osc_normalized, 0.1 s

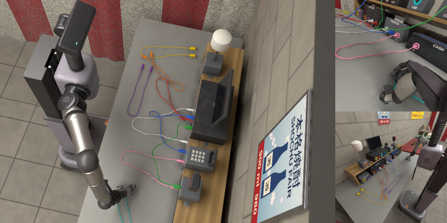R 356 -377 4, -15 46 -88, 94 33 1, 18, tips 14 18 91, 14 61 91, 5 36 62, -9 33 54. Base. Camera 524 -758 1816, -2 42 -91, 98 20 7

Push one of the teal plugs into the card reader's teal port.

[0.011, -0.032, -0.002, 0.000, 0.000, 0.000, 0.56, 0.000, 0.000, 0.000, 0.000, 0.000, 0.000, 0.000, 0.000, 0.000, 0.000, 0.000, 0.000, 0.000, 0.000, 0.000]
